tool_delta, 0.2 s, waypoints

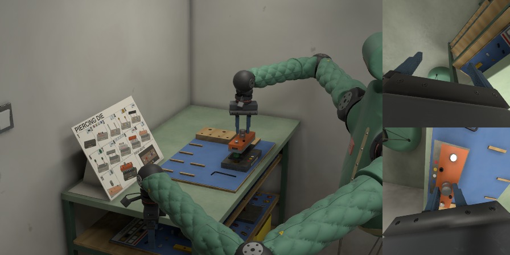R 206 809 2098, 0 100 0, -100 0 -1, 31. L -129 963 1552, 0 100 0, 0 0 100, 110. Base. Camera 960, 0 35 94, 100 0 0

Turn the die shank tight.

R499500500500500446508 L500500500 B500500500
